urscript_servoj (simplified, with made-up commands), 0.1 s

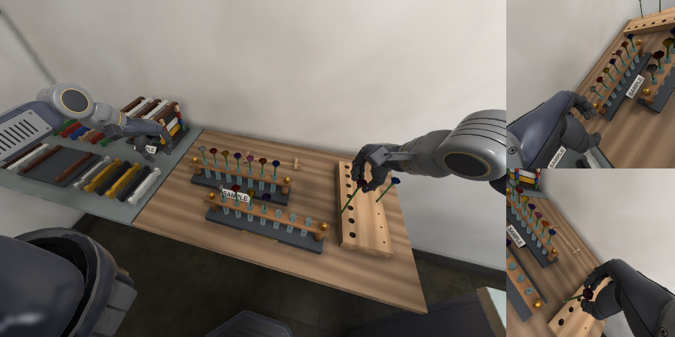R joints 56 99 -77 113 79 -70 42, 472 -148 261, 0 0 -100, 94 34 0, 22, tips 15 27 124, 24 62 126, 6 64 125, -10 40 65, -22 39 58. L joints 91 98 -87 94 113 -58 -26, 450 410 228, 0 0 -100, -91 42 0, 32, tips 14 -23 124, 24 -70 125, 6 -70 125, -10 -40 66, -22 -39 59. Torso joints 546. Base. Camera 110 22 627, 66 19 -73, 27 -96 0
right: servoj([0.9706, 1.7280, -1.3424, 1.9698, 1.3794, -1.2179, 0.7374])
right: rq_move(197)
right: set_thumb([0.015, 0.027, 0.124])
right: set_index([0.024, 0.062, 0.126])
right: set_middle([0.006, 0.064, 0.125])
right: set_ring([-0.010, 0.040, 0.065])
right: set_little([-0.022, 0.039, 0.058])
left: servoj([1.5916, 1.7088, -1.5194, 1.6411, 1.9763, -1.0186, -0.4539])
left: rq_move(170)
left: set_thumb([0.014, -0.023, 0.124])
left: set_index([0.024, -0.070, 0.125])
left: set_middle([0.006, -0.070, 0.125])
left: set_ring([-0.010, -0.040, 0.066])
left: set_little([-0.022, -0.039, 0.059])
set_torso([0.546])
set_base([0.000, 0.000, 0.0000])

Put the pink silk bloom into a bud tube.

right: servoj([0.8015, 1.7448, -1.2827, 1.9666, 1.3484, -1.3395, 0.8835])
right: rq_move(237)
right: set_thumb([0.015, 0.030, 0.124])
right: set_index([0.024, 0.059, 0.125])
right: set_middle([0.006, 0.065, 0.125])
right: set_little([-0.021, 0.039, 0.058])
left: servoj([1.5926, 1.7087, -1.5182, 1.6411, 1.9775, -1.0195, -0.4548])
left: rq_move(171)
left: set_ring([-0.010, -0.040, 0.065])
left: set_little([-0.021, -0.039, 0.059])
set_base([0.000, 0.000, 0.0003])
